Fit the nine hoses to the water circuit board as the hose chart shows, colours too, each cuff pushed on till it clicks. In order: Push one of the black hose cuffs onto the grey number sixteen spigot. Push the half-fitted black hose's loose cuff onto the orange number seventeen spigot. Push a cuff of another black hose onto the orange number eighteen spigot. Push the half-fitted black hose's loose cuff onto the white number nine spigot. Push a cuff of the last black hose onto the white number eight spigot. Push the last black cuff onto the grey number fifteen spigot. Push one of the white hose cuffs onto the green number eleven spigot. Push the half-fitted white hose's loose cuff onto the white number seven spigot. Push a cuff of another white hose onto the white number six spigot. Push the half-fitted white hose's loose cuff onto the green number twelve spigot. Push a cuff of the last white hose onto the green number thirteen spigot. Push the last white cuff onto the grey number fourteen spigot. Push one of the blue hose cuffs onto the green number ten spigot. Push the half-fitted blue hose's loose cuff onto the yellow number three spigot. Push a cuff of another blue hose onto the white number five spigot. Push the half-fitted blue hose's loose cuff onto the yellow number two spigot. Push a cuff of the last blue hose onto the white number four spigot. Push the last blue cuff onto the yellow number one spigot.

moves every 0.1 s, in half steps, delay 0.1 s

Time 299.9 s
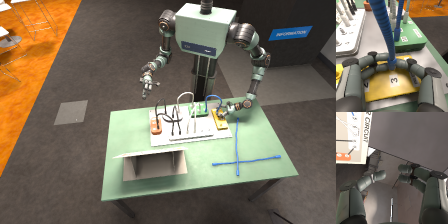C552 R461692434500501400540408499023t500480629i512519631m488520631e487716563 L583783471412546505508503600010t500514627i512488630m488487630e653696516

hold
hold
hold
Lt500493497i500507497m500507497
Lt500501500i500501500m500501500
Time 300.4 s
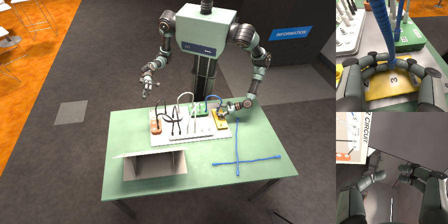C552 R462692433500501400540408499023t500480629i512519631m488520631e487717563 L584783471411546505508503600010t500514628i512487630m488487630e654696516

Lt500502500i500499500m500499500
Lt500503500i500498500m500497500
Lt500503499i500497499m500496499
L500498503t500503500i500496499m500496500
Lt500502500m500497500
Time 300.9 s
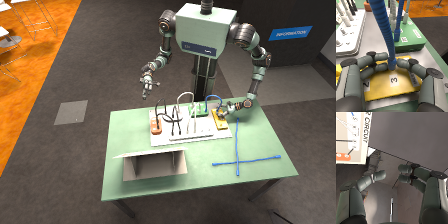C552 R462692433500501400540408499023t500480629i512519631m488520631e487716563 L584782471411546506508503600016t500518628i512485631m488484630e654695516

Lt500501501i500497500
Lt500501501
Lt500501501m500499500
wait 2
L506496500
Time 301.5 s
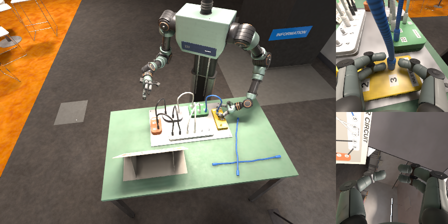C552 R462692434500501400540408499023t500480629i512519631m488520631e487716563 L584782471411546506508503600022t500520629i512481630m488481630e654695516

L520492499
L537488496
L551482492499502501500
L551480477493508499500
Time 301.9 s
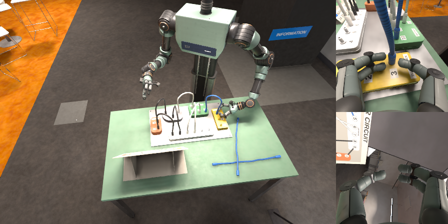C552 R462692434500501400540408499023t500480629i512519631m488520631e487716563 L589781470412546506508503600022t500520629i512481630m488481630e657693515

L539482452484518494500
L526484431477526490500
L515486424474530487500
L514490426474528487500
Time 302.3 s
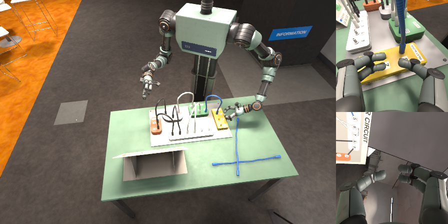C552 R462692434500501400540408499023t500480629i512519631m488520631e487716563 L596777460415551512522514597022t500520629i512481630m488481630e663689505

L513494427471528487500
L511496432471526487500
L509498432473526486500
L510500430473526486500
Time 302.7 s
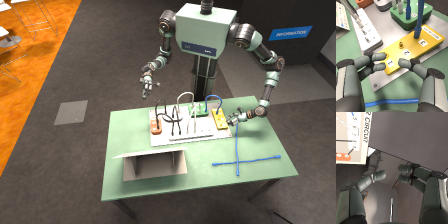C552 R462692433500501400540408499023t500480629i512519631m488520631e487716563 L599777445423562517542529586022t500520629i512481630m488481630e664689494

L509504432471524484500
L507506433472522483500
L504508433472522483500
L502510433472522483500
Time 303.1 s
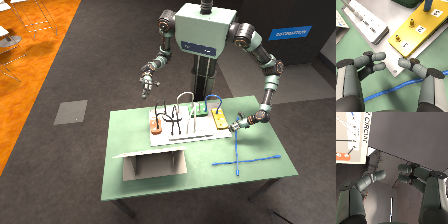C552 R462692433500501400540408499023t500480629i512519631m488520631e487716563 L601778431433573516559539571022t500520629i512481630m488481630e661692486

L500512441477520484500
L498510452481516485500
L499508463484512488500
L499504477488508492500
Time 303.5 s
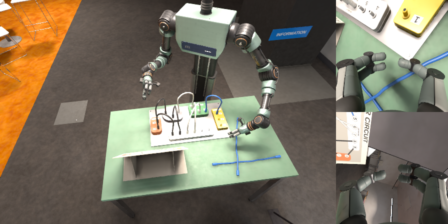C552 R462692433500501400540408499023t500480629i512519631m488520631e487716563 L601781419443581512572542555022t500520629i512481630m488481630e655697480

hold
hold
hold
L499498501
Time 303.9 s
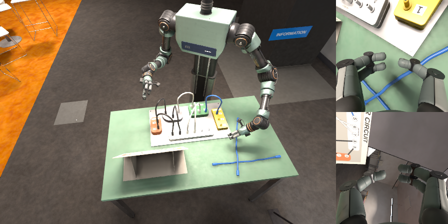C552 R462692433500501400540408499023t500480629i512519631m488520631e487716563 L601781416445583511574542552022t500520629i512481630m488481630e653698479

B501501500
B507506500
B516513500
B521518500
B518515500
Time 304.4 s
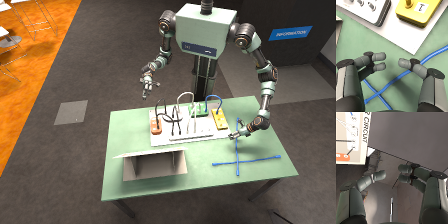C552 R462692432500501400540408500023t500480629i512519631m488520631e488716559 L602781414446583510574542552022t500520629i512481630m488481630e654698476

L503504494
hold
hold
hold
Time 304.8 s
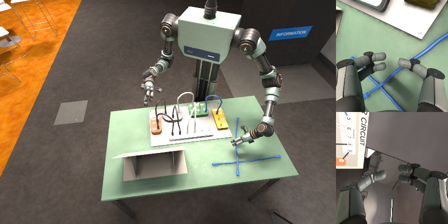C552 R465692421500502400540408499023t500480629i512519631m488520631e489716554 L604783405445583511574542553022t500520629i512481630m488481630e656698470

hold
hold
hold
hold
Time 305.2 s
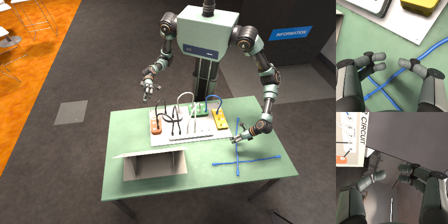C552 R464692425500501400540408499023t500480629i512519631m488520631e489716554 L603781408445583510574542552022t500520629i512481630m488481630e655698470

hold
hold
L498498490493504496500t500502500i500498500m500498500
L499502472488510492500
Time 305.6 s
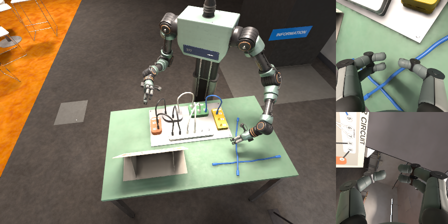C552 R464692424500501400540408499023t500480629i512519631m488520631e489716554 L603781407445583511574542552022t500520629i512481630m488481630e656698470

L500504456485514489500i500498500
L499504450482518487500
L498504446480520484500
L498504443475520483500
